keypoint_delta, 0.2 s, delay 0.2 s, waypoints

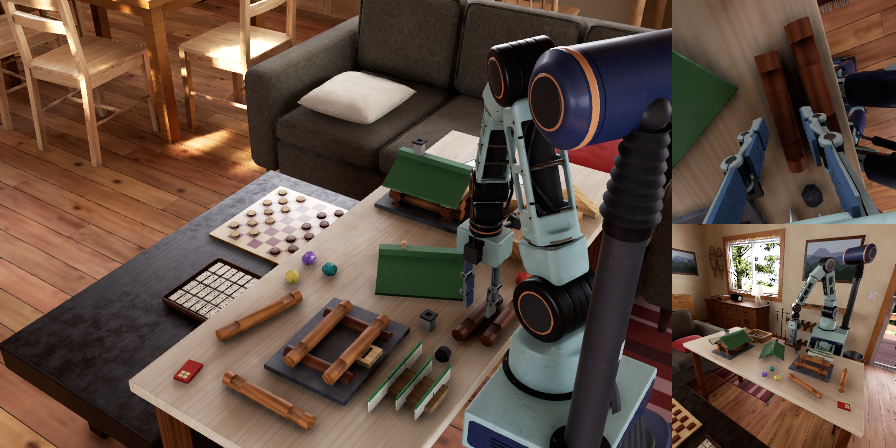R 270 1039 1280, 1 100 0, 75 -1 -66, 40. Base. Camera 1093, -1 55 84, 100 3 0

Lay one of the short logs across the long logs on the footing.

R501526501497500499497501498 B500500500
